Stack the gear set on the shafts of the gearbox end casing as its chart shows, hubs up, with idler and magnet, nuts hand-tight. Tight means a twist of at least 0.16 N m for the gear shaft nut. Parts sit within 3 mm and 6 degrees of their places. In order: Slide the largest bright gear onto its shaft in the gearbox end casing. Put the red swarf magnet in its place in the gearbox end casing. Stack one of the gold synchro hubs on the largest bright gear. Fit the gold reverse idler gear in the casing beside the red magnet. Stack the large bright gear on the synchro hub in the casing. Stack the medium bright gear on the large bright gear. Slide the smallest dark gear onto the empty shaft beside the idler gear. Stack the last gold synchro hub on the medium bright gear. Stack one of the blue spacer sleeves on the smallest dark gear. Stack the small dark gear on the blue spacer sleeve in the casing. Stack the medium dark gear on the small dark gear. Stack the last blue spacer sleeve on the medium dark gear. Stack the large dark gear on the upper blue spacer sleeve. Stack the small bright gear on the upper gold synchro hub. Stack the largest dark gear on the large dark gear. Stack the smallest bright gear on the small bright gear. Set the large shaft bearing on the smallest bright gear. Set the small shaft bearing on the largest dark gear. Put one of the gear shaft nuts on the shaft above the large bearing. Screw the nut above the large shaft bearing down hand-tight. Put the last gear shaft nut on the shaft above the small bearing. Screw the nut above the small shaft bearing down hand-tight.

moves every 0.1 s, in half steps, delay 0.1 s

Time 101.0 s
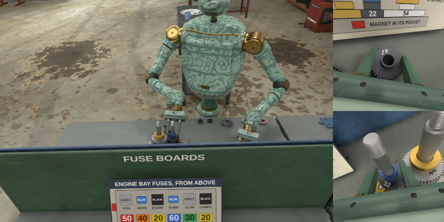C536 R494719490483557420402500521059e465688594 L591747476463557427410500545038e662690561

L500498500500500500469
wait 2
R503494513 L500484500
R507484532 L500456500
R505482553500502500500 L487428503500502500500
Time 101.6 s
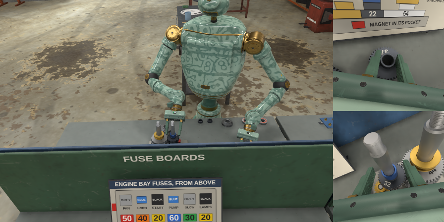C536 R494718491483557420402500521060e465688595 L591746476464557427410500545032e663690561

R501488571 L468410507498508499500e519476474
R493508577500504500500 L446410510497514500500e505484465
R479534576498506499500 L423420512499518502500e489494457
R472552575500506500500 L410426512499522502500e474500453
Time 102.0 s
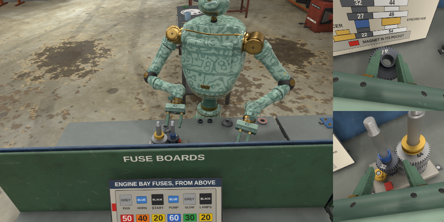C536 R495716505482558420403500522060e461690605 L585729477460558429413501549031e666685555

R472556575500506500500 L409430513499524502500e465504451
R472556578500506500500 L410430514499522502500
R474554579500506500500 L409430516499522502500
R475550575500506500500 L408428515499524502500
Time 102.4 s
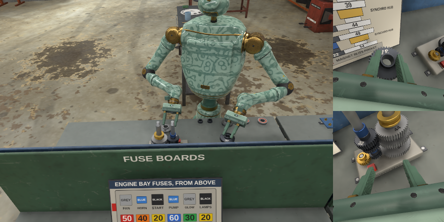C536 R489728522479557421404500526060e457690622 L566714479449558436422501563031e659686544

R475546565500506500500 L410430514500522500500
R480540553 L410432514500522500500e431502451
R487528538500502500500 L409438516499522502500
R491518526 L406442516499524502500
